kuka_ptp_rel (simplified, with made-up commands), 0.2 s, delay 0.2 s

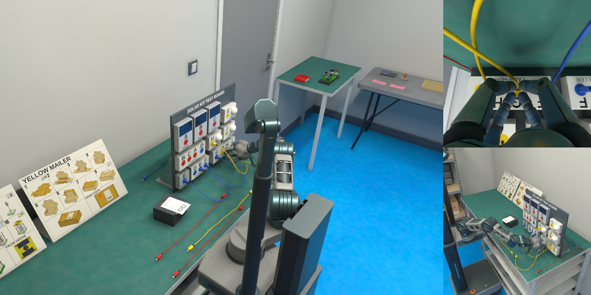R joints 112 -55 63 60 -47 14 -73, 525 -530 78, 83 2 -56, 37 72 59, 12, tips 0 -15 158, 18 0 159, 0 16 158, -16 0 158. Torso joints 586. Base. Camera -444 914 1214, 49 -69 -53, -80 -60 4

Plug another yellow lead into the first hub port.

GRIP(6.8)
SET_thumb({thumb_x 0.0, thumb_y 0.9, thumb_z -1.1})
SET_index({index_x -6.0, index_y 0.0, index_z -2.9})
